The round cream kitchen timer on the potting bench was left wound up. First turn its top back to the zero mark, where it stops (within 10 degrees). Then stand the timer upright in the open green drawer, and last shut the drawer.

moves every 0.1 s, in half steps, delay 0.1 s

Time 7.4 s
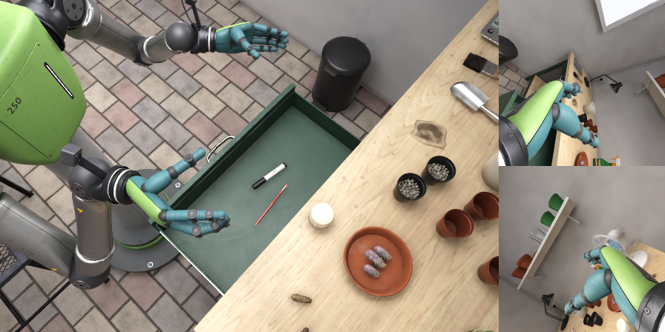C567 R483635298594487533532489406096t515488623i521606624m504606625r487607622l472604602e404720276 L511673399578486439438470427096t515512623i521394624m504394625r487393622l472396602e413734448

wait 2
Li501500500r500511501l500502501
Li502500500m501500500r500542494l502524507
Li502500500m502500500r502563467l506554496
Lr503549448l507560468
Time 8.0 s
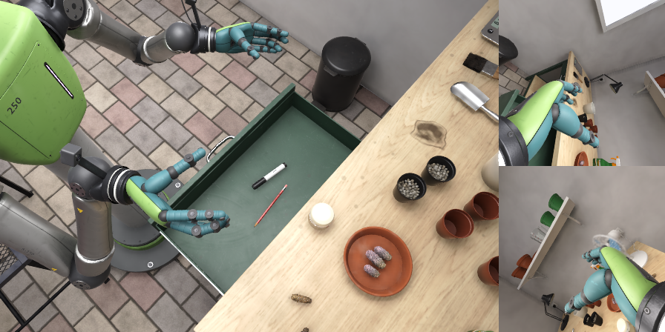C567 R483635298594487533532489406096t515488623i521606624m504606625r487607622l472604602e404720276 L511673399578486439438470427096t515512623i523395624m505394625r487425619l473413608e413734448

Lr502521458l505536455
Ll501510466
Ll500499485
Li500502501r500499495
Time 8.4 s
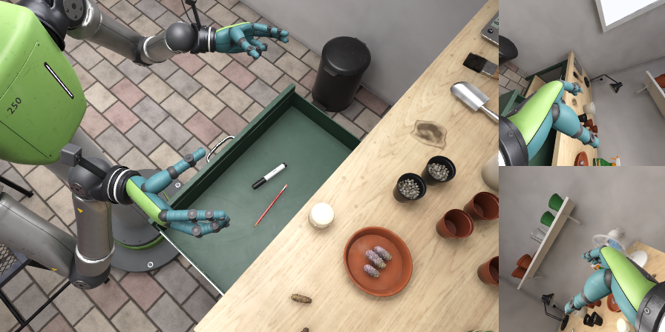C567 R483635298594487533532489406096t515488623i521606624m504606625r487607622l472604602e404720276 L511673399578486439438470427096t515512623i523394624m506394625r490461570l479462564e413734448

L506502489503502501500t500499500i500503501r500499496l501499497
L516508473507506501500t500492502i500507502m500504500r500500497
L527512453512512501500t500498501i500502501m500503500r500500499l500500499
L536516435515516500500t500499501m500503500e540486495
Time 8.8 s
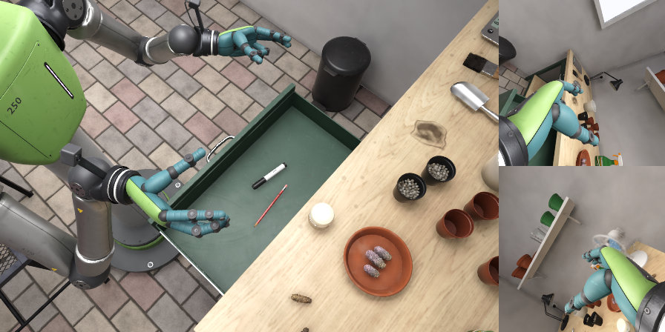C567 R483635298594487533532489406096t515488623i521606624m504606625r487607622l472604602e404720276 L514675395576488437436472428095t515508624i523400626m506396625r490460566l479461560e415734447

L544522423519518502500e549482493
L549524414521522503500e557478489
L548526412523524503500e559474489
L549528411525524502500e561470490
